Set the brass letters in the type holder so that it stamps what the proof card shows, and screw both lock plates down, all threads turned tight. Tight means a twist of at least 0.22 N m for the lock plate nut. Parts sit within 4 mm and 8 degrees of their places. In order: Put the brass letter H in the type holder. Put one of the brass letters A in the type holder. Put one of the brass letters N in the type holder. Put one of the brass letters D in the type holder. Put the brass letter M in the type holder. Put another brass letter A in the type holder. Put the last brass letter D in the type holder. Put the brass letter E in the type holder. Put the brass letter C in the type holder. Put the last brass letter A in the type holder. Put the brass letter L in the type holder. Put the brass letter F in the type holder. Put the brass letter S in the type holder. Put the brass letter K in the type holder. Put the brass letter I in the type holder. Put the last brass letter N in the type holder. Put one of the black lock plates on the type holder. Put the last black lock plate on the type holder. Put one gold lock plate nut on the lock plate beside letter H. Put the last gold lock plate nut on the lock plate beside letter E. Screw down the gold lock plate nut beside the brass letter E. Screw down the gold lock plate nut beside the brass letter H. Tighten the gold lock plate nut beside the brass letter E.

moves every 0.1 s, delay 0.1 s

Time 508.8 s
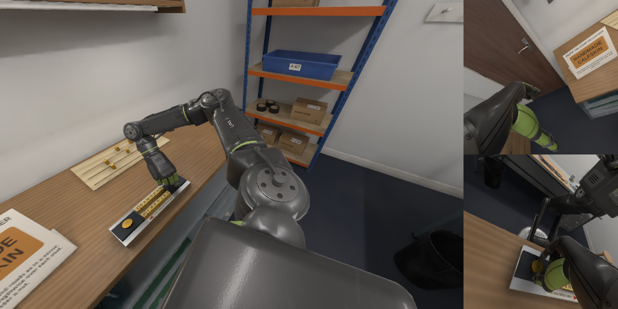C542 R445626345500600502564502424012t513528624i516566625m506543571r490540563l479540557e494554358 L393552176501600500593499464096t515512623i521394624m504394625r487393622l472396602e436552112 E430542

R501499500499553501500m500500497r500500497l500500498
R502499500500552501500m500500497r500500497l500500498e544501506
R502499500500552501500
R502500500500552501500m500500497r500501498l500501498
R502500500500552501500
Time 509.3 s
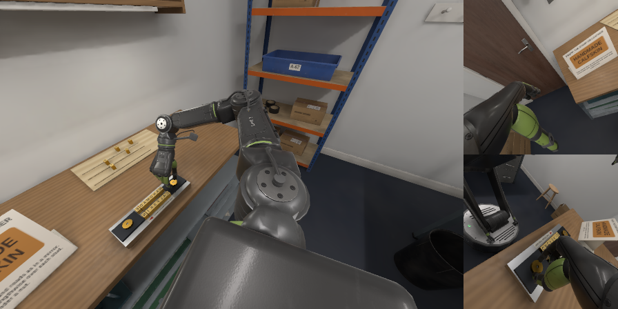C542 R445627346501600502471502404011t514529624i515566625m506543566r490540559l479540553e515556361 L393552176501600500593499464096t515512623i521394624m504394625r487393622l472396602e436552111 E430542

R502499500500551501500
R502499499499546501500t504513496m500501498r499501498l500501498
R502500499500540501500
R501500499500537500500
R501500498500535500500m500501499r500502499
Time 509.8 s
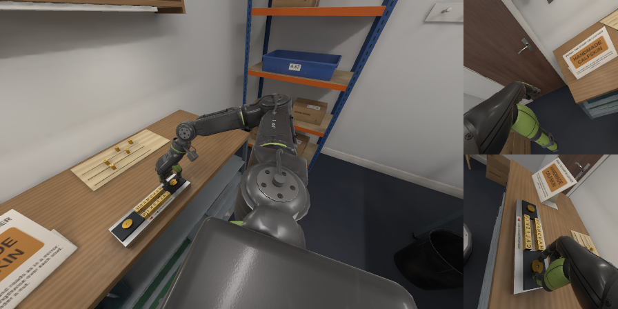C542 R445627346502600500408502461011t514529624i515567625m506544563r490542556l478542551e536558358 L393552176501600500593499464096t515512623i521394624m504394625r487393622l472396602e436552111 E430542

R501500498501534500500
R501500498501534500500
R501500498501534500500
R501500498501535500500
R500500499501537500500t505512497
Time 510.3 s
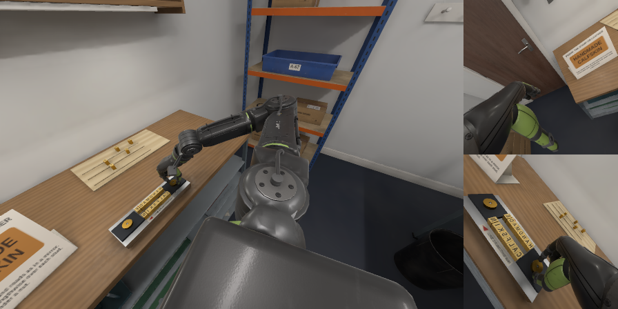C542 R445626346502600500403502525012t514529624i515567625m506545562r490543555l478542550e540559357 L393552176501600500593499464096t515512623i521394624m504394625r487393622l472396602e436552111 E430542

R500500499501541500500
R500500499501544500500e460494508 Le500500501
R500500499500548499500
R500500499501550499500e442492504 Le500500501
R500500499501542499500
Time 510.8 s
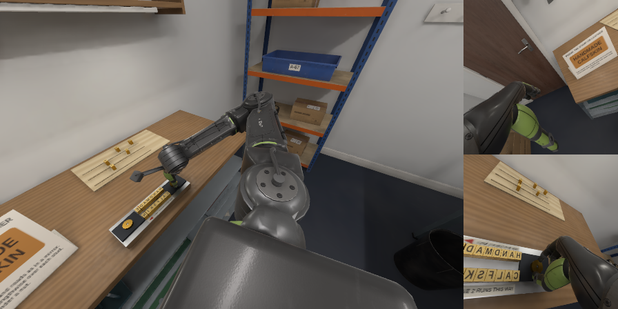C542 R445627346500600498453502588012t514529624i516566625m506545562r490543555l478542550e524557361 L393553176501600500593499464096t515512623i521394624m504394625r487393622l472396602e435553112 E430542

R500500499501531499500
R501499500500494500500
Rt509513497
hold
hold
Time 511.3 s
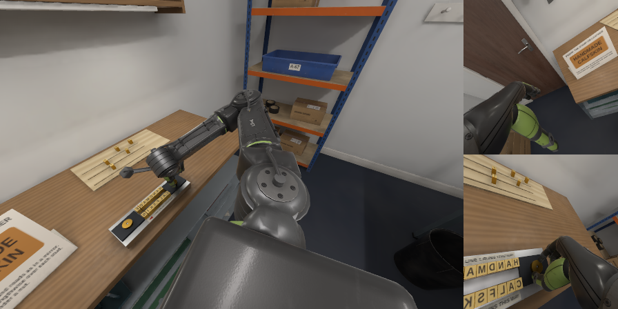C542 R445626346499600499470501595012t516529624i516567625m506545562r490543555l478542550e515556361 L393552176501600500593499464096t515512623i521394624m504394625r487393622l472396602e435552112 E430542

hold
R499500500t503510497i501490497
Rt501503499i500497499
R500500500t500499500i500501500
R500499500t501497500i500503500
R500495500500496500500t501495500i500505500
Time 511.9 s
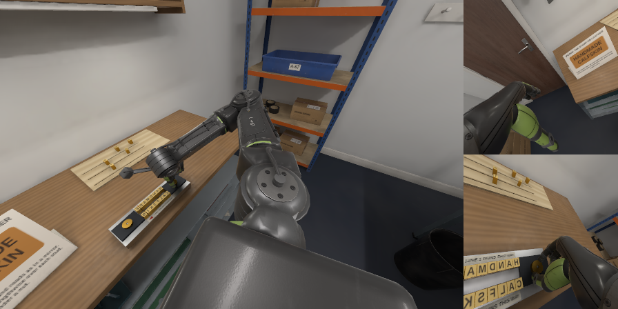C542 R445626346500600499470501595015t515527624i515568625m506545562r490543555l478542550e515556361 L393552176501600500593499464096t515512623i521394624m504394625r487393622l472396602e436552112 E430542

R500491500500490500500t500493500i500507500m500499505r500498504l500498504
R501491500501480500500i500504500m500498507r500499503l500499503
R501494500501471500500i500501500m500499508r500498506l501498505
R501496500500467501500t500499500m500500506r500499503l501499502
R500497500500466501500m500500505l500500502
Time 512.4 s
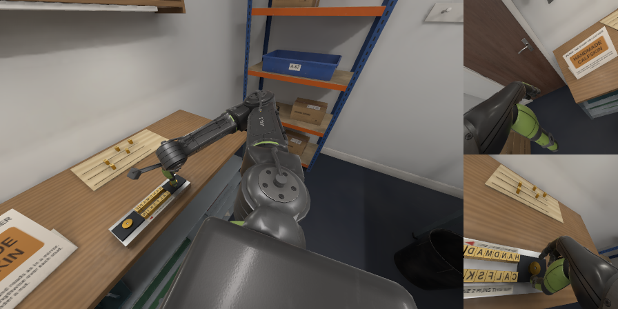C542 R445623346501600500439501579024t515520624i515574625m506544570r490541561l478540555e525557361 L393552176501600500593499464096t515512623i521394624m504394625r487393622l472396602e436552112 E430542

R500498500500466500500r500500502l500500502
R499498500500466500500
R499498500500466501500r500500502
R500499501500467501500r500500502l500500502 L500500500
R500499501500469501500r500500502
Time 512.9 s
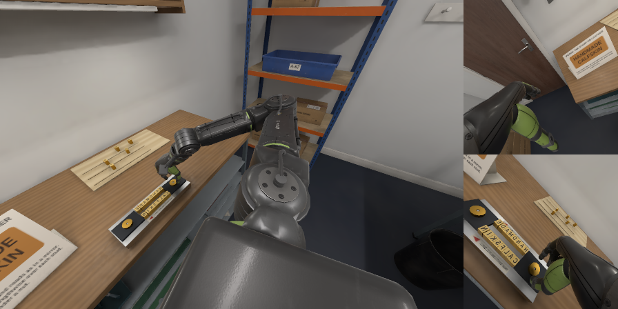C542 R444622346501600500404501527024t515520624i515574625m506543574r490541563l478539557e540559357 L393552176501600500593499464096t515512623i521394624m504394625r487393622l472396602e435552112 E430542

R500498501500472501500r500500502
R500498500501479501500l501500501
R499499500501487500500r500499501
R500499500500494500500
R500499500500498500500
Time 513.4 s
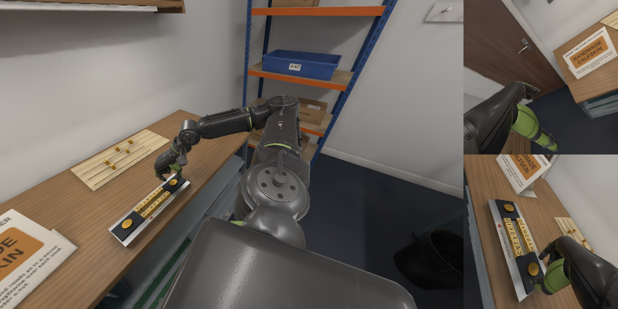C542 R444622346500600501401500488024t515520624i515574625m506543574r490540566l479539559e541559357 L393552176501600500593499464096t515512623i521394624m504394625r487393622l472396602e436552112 E430542

hold
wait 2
R500500499
R499500498
hold
hold
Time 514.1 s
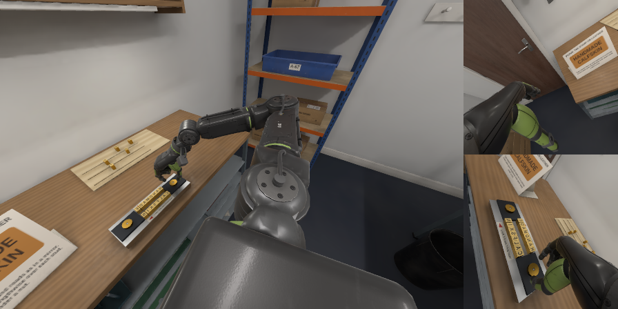C542 R444622346500600501401500487024t515520624i515574625m506543574r490540566l479539560e541559357 L393552176501600500593499464096t515512623i521394624m504394625r487393622l472396602e436552112 E430542

hold
Rt500499501i500501501
Rt499493502i499509502
Rt499482502i499521501
Rt500474499i500526498
Rt501476497i501521497
hold
Ri500504499
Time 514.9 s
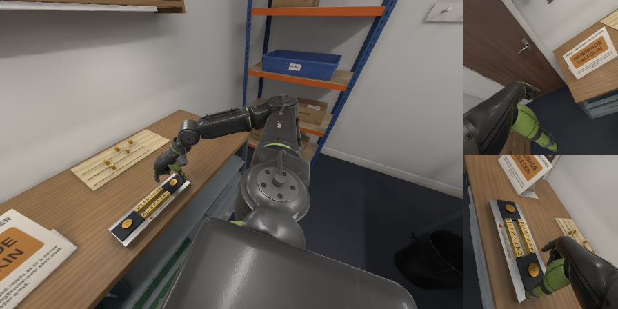C542 R444622346500600501401500487063t515494625i515601625m506543574r490540566l479539560e541559357 L393552176501600500593499464096t515512623i521394624m504394625r487393622l472396602e436552112 E430542

hold
hold
R500500500t500511501i500489501
R500501500t500516501
R500502500t500514499i500487499
R500503500t500510494i500487489
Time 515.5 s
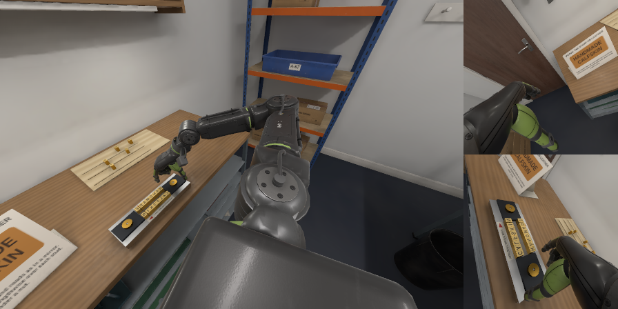C542 R444622346500600501401500487057t516498624i515595625m506543574r490540566l479539560e541559357 L393552176501600500593499464096t515512623i521394624m504394625r487393622l472396602e436552112 E430542

R500504500t500511486i501486483
R501505500t500510484i501490485
R501506500t501511489i501492493
R500507500t500505495i500497499
R500508500t500503498i500497500
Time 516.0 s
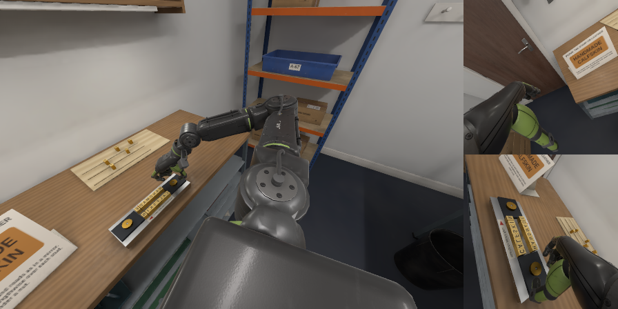C542 R444625346500600500401500487029t516516608i516576608m506543574r490540566l479539560e540559357 L393552176501600500593499464096t515512623i521394624m504394625r487393622l472396602e436552112 E430542

R500509500t500501499i500499499
R500509500t500503499i500496498m500500499r500500499l500500499
R500508500t500501500i500498500m500500501r500501500l500499500
R500506500t500503499i500496499m500500499r500501499l500500499
R500503500t501500500i500502501m500500501r500500501l500500501
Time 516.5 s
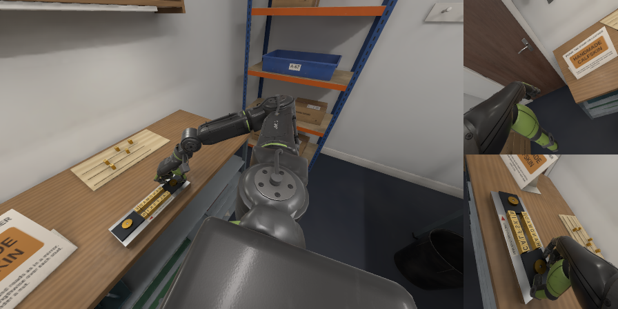C542 R444630346500600500401500487022t516521606i517571607m506543574r490540566l479539559e539559357 L393552176501600500593499464096t515512623i521394624m504394625r487393622l472396602e436552112 E430542

hold
Rt500499501
hold
hold
Rt500505500i500495500
hold
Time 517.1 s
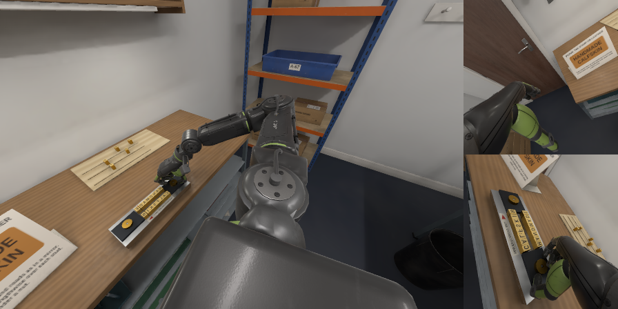C542 R444631346500600501401500487022t516521607i517573607m506543575r490540566l479539560e539559358 L393552176501600500593499464096t515512623i521394624m504394625r487393622l472396602e436552112 E430542

hold
Rt500498500i500495501
R500500499
Ri501495500
Rt501504499i501497498m500500499r500500499l500500499
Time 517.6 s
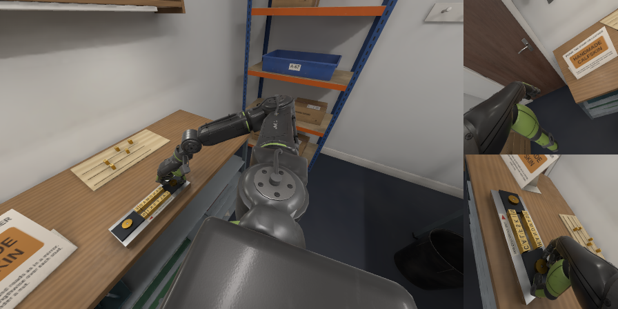C542 R444631346500600501401500487018t516522607i517565608m506543575r490540566l479539560e539559358 L393552176501600500593499464096t515512623i521394624m504394625r487393622l472396602e436552112 E430542

Rt501513496i502490494m500500497r500500497l500500497
Rt502519493i503484491l501500497
Rm500500497r500500497
R500500500500501499500t502519492i504481489m500500497r500500497l501501497
R500500500500503499500t502519491m500500497r500500497
